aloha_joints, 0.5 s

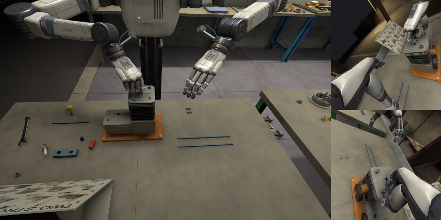R joints 76 47 -85 120 60 -59 34, 490 -80 218, 0 0 -100, 72 70 0, 9, tips 13 30 107, 18 63 108, 7 43 73, -10 40 64, -22 39 59. L joints 103 59 -110 114 81 -33 16, 546 152 273, 12 -12 -98, -69 70 -17, 96, tips 15 19 119, 21 -112 121, 4 -112 122, -12 -113 118, -28 -111 98. Torso joints 730. Base. Camera 992 -18 626, -69 10 -72, 9 99 5
[1.799, 1.021, -1.928, 1.991, 1.413, -0.568, 0.271, 1.00, 0.015, 0.019, 0.119, 0.021, -0.112, 0.121, 0.004, -0.112, 0.122, -0.012, -0.113, 0.118, -0.028, -0.111, 0.098, 1.331, 0.820, -1.478, 2.095, 1.042, -1.024, 0.588, 0.09, 0.013, 0.030, 0.107, 0.018, 0.063, 0.108, 0.007, 0.043, 0.073, -0.010, 0.040, 0.064, -0.022, 0.039, 0.059, 0.730, 0.000, 0.000, 0.000]

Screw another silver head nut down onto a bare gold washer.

[1.799, 1.019, -1.927, 1.990, 1.412, -0.569, 0.273, 1.00, 0.015, 0.019, 0.119, 0.021, -0.112, 0.121, 0.004, -0.112, 0.122, -0.012, -0.113, 0.118, -0.028, -0.110, 0.098, 1.316, 0.888, -1.473, 2.161, 1.041, -1.015, 0.586, 0.08, 0.017, 0.030, 0.106, 0.018, 0.063, 0.108, 0.007, 0.043, 0.074, -0.010, 0.040, 0.066, -0.021, 0.039, 0.059, 0.730, 0.000, 0.000, 0.001]
